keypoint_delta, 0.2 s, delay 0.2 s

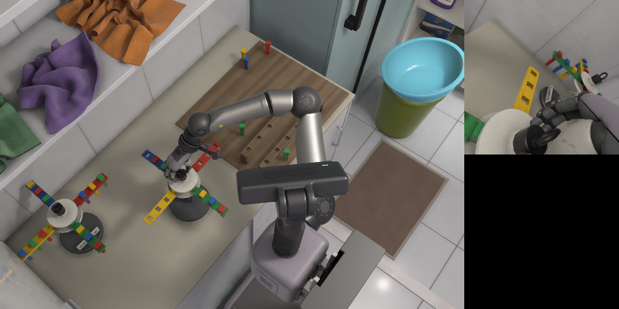R -204 1275 620, 1 100 -1, -83 0 -56, 29, tips 12 19 104, 20 60 105, 5 60 106, -8 36 47. Base. Camera 2282, -3 88 47, 100 4 0

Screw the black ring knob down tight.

R500500499465501533533501472t500495500i500506500m500505500r500499504 B500500500
